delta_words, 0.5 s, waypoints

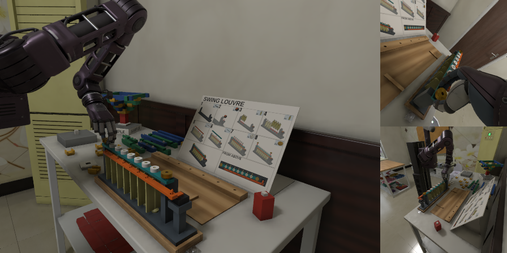R -262 216 709, 1 100 0, 72 -1 -70, 30, tips 12 18 104, 20 61 105, 6 61 105, -8 34 55, -18 33 50. Base. Camera 1143, 1 23 97, 100 -2 0

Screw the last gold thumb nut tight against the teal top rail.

R left 1 away 1 cw 3 tipleft 1 close 10t500504500i500494500m500494500r500500500l500500500 B500500500
